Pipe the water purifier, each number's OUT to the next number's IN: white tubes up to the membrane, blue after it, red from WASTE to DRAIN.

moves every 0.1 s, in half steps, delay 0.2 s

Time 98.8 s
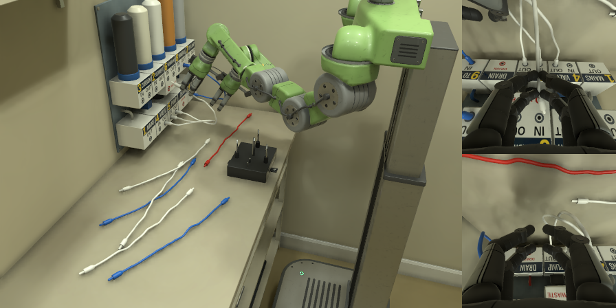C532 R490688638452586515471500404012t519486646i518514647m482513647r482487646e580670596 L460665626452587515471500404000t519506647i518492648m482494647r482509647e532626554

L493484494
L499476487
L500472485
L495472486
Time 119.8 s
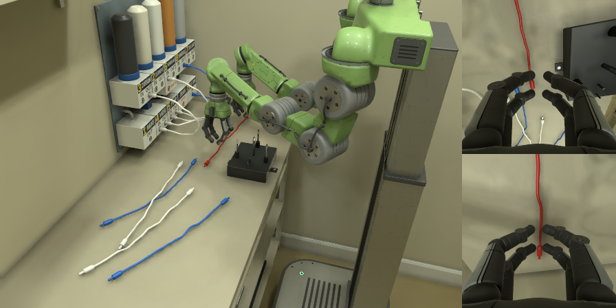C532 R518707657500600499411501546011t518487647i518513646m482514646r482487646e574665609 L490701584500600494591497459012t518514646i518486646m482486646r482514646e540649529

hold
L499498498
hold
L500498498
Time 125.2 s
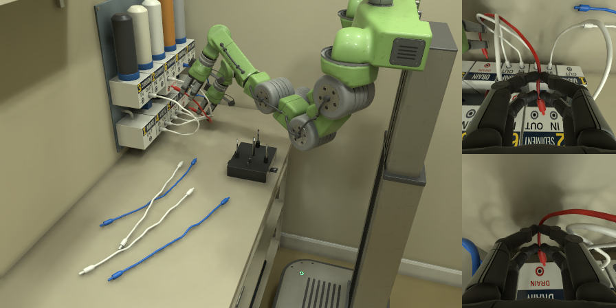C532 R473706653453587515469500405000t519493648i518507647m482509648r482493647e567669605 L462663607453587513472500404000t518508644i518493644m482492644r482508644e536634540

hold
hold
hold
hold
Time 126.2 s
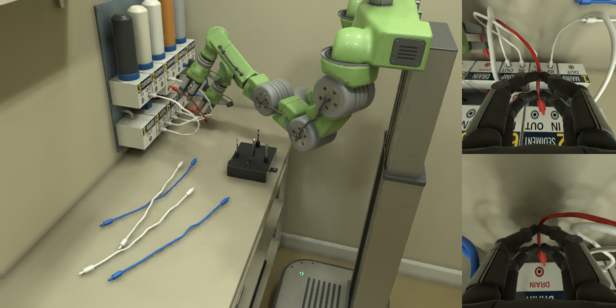C532 R472707653452587515470500405000t519493648i518507647m482509648r482493647e567669605 L462663607452587515471500404000t518508644i518493644m482492644r482508644e536635540

R471486524
R482488508
R492482498
R498478491
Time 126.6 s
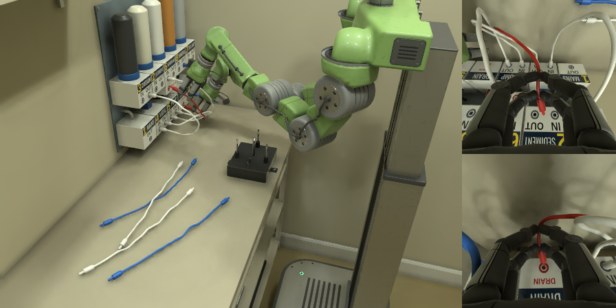C532 R467705658452587514470499405000t519493648i518507647m482509648r482493647e562666609 L461664607452587515471500404000t518508644i518493644m482492644r482508644e536635540

R496472491
R492472492
R484472496
R477472500
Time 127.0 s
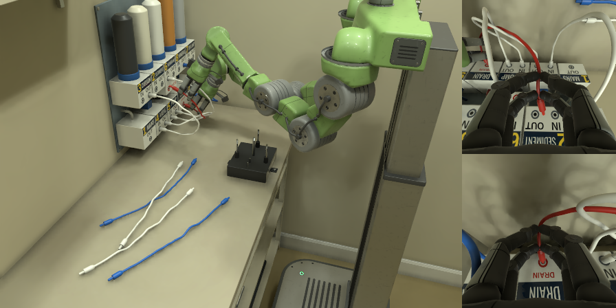C532 R467703657453587514470499405000t519493648i518507647m482509648r482493647e561665609 L462663607452587515471500404000t518508644i518493644m482492644r482508644e536635540

R470474503503498503500
R468476504
R469482507
hold
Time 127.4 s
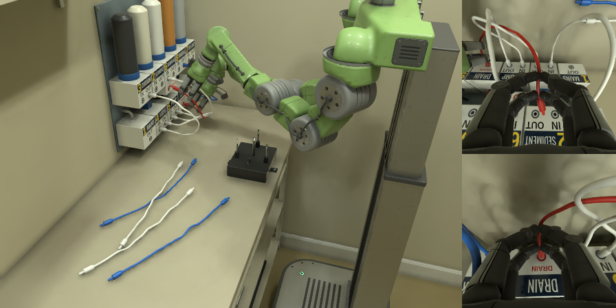C532 R466699656453587514470500405000t519493648i518507647m482509647r482493647e559663610 L462663607452586515471500404000t518508644i518493644m482492644r482508644e536634540

hold
hold
R496496499
R510500494
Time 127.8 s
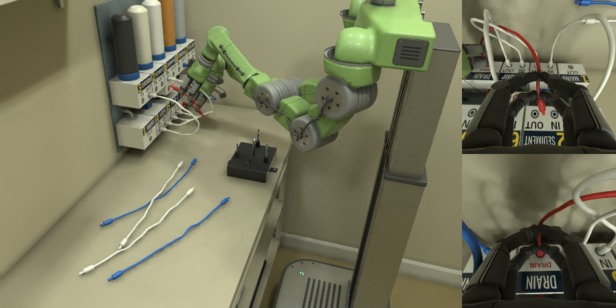C532 R465699656453587514470500404000t519493648i518507647m482509647r482493647e558662610 L462663607452586515471500404000t518508644i518493644m482492644r482508644e536634540

R510500494
hold
L505496495
hold
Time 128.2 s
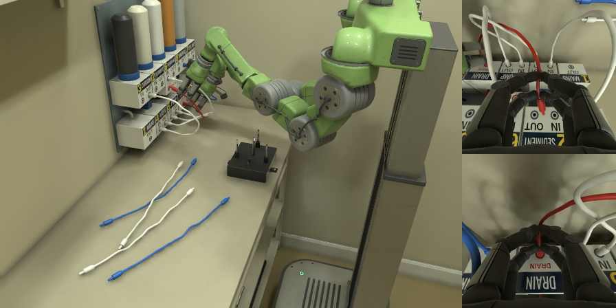C532 R465699656452586515470500404000t519493648i518507647m482508647r482493647e561664609 L461664607452587515471500404000t518508644i518493644m482492644r482508644e536634540

hold
hold
R503498497
Rt500538472i500452457m500451457r500548457
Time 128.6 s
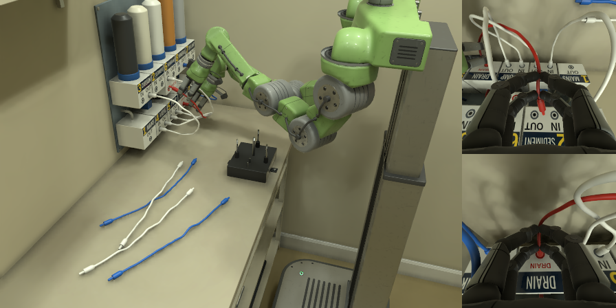C532 R466699656452586515470500404000t519493648i518507647m482508648r482493647e561664609 L461664607452587515471500404000t518508644i518493644m482492644r482508644e536635540

Rt500522486i500469479m500468479r500531479
Rt500502496i500495495m500494495r500505495
Rt500494499i500506499m500505499r500494499
Rt500493500i500507500m500505499r500494499
Rt500493501i500508501m500505500r500494500
Rt500497500i500506501m500502500r500495500
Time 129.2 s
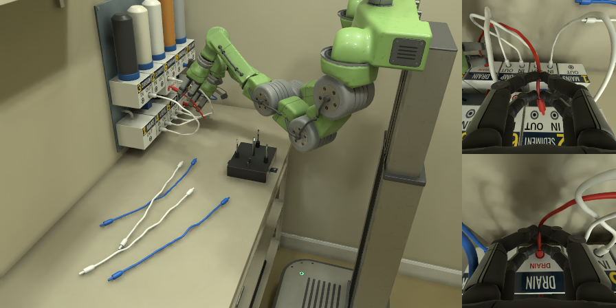C532 R466699656452586515470500404003t519490646i518509645m482511646r482490646e561664609 L461664607452587515471500404000t518508644i518493644m482492644r482508644e536635539

Rt500501500i500505501
R510488494t500501500 L508502502
R521464489 L519508507
R540444490499502498500i500503501r500500501 L530514514
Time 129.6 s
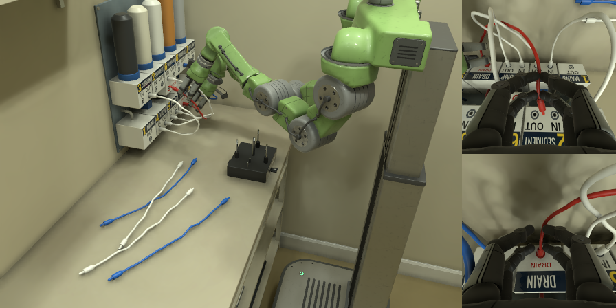C532 R466699656452586515470500404012t519486646i518514646m482514646r482484646e561664609 L462663607452587515471500404000t518508644i518493644m482492644r482508644e536635540

R556428498499506496500i500499500r500501500 L530518518
R572428510498512491500i500497500 L521522524
R580432527497514489500r500502500 L507526531
R578436541497516489500 L492528533
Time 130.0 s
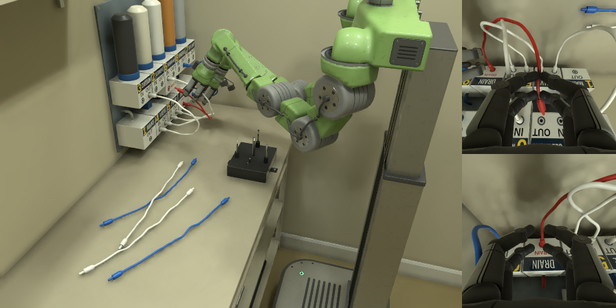C532 R478686656455588516466500406013t519486646i518516647m482514646r482485646e566662608 L467668612452587515471500404000t518508644i518493644m482492644r482508644e539637542

R575438552495516488500 L482530537
R571440560495516488500r500501500 L483526535
R565440568495516488500e498470522 L486522530e486480523
R553448567497516489500 L491516518
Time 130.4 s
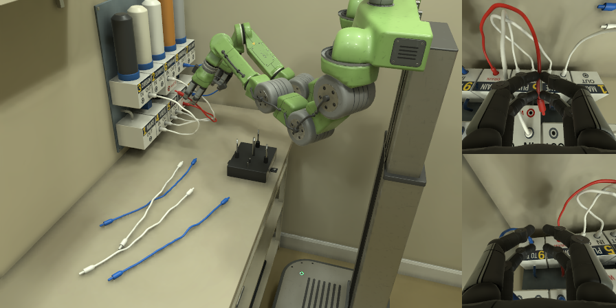C532 R493674666463591518456499410012t519486646i518514647m482514646r482486647e568656613 L464674620452587514471500404000t518508644i518493644m482492644r482508644e536635547

R538464561496514491500 L498506508
R522478543498510493500m500499500 L500500500
R512490519
hold
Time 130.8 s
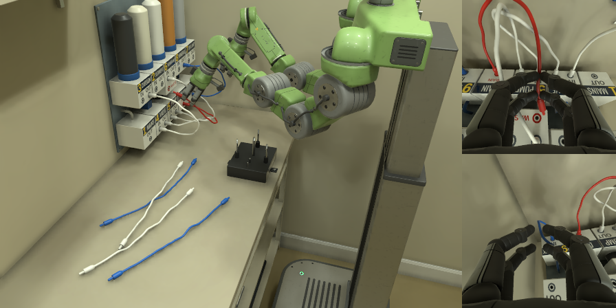C532 R501667678470594518448500415011t519486646i518514647m482514646r482487647e567650619 L463676623452587515471500404000t518508644i518493644m482492644r482508644e535633549

Re503482497
Re503482497
R500498498500500500500
hold
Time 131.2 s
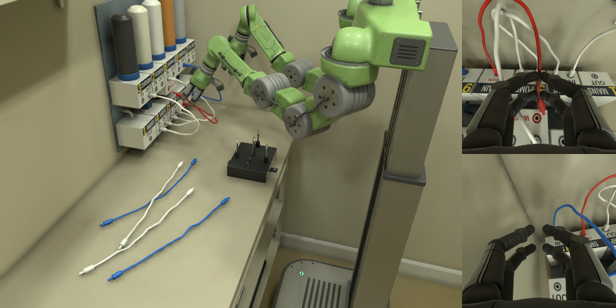C532 R502666679471594518447500415011t519486646i518514647m482513646r482487647e567647621 L463676622452587515471500404000t518508644i518493644m482492644r482508644e535633549

hold
R503498497 L483500518
L468498535
L470492527
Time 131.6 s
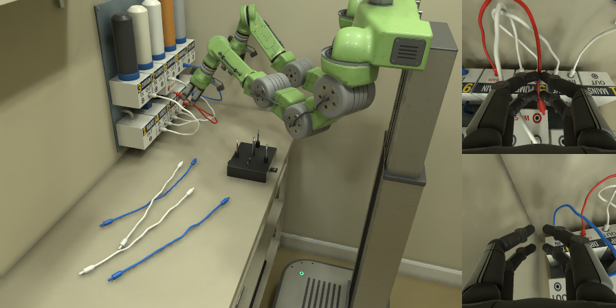C532 R502666680471594518447500415011t519486646i518514647m482513646r482487647e567646621 L462676623452587515471500404000t518508644i518493644m482492644r482508644e535633549

L482490508
Re498498501 L491486494e493502502
L497478487e497508495
L498474485e497502495
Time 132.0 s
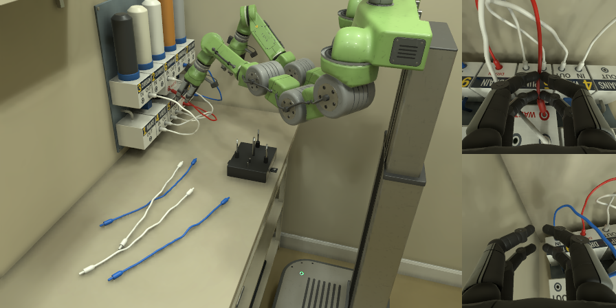C532 R502666680471594518447500415011t519486646i518514647m482513646r482487647e567646621 L457675628453587515471500404000t518508644i518493644m482492644r482508644e530626554

L493470486
L484468490
L475470492
L467476492
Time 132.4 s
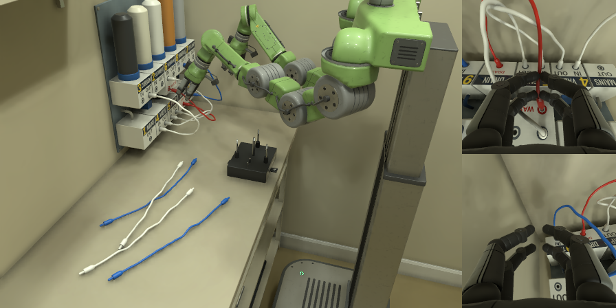C532 R503666680471594518447500415011t519486646i518514647m482513646r482487647e567646621 L458671626453587515470500405000t518508644i518493644m482491644r482508644e530626554

L463480493
L467488494
hold
hold
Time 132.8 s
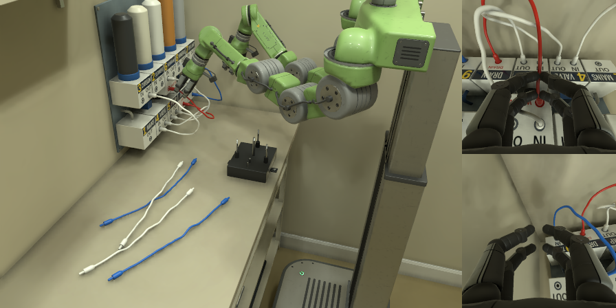C532 R503666679471594518447500415011t519486646i518514647m482513646r482487647e567646621 L455669626453587515470500405000t518508644i518493644m482492644r482508644e528624554

hold
L497496495r500455462
L510498494
L509498496
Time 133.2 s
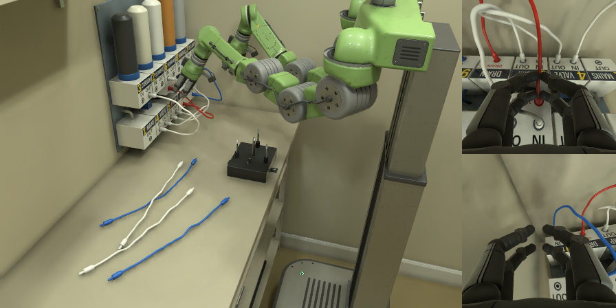C532 R503666679471594518447500415011t519486646i518514647m482513646r482487647e567646621 L455669626453587514470500404000t518508644i518493644m482491644r482508644e528624554

hold
L505494495
R505496497
Lr500455461
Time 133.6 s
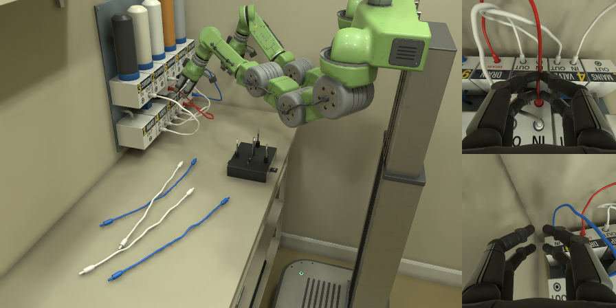C532 R502666679471594518447500415011t519486646i518514647m482513646r482487647e567646620 L456669625452587515471500404000t518508644i518493644m482492644r482508644e530626553

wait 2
Lt500471480i500539469m500541468r500459467
Lt500484492i500523487m500525486r500475486
R498490485500504500500 L512480493t500500501i500501501m500502500r500498500
R490478466500510500500 L525456490t500505502i500494503m500495502r500505502
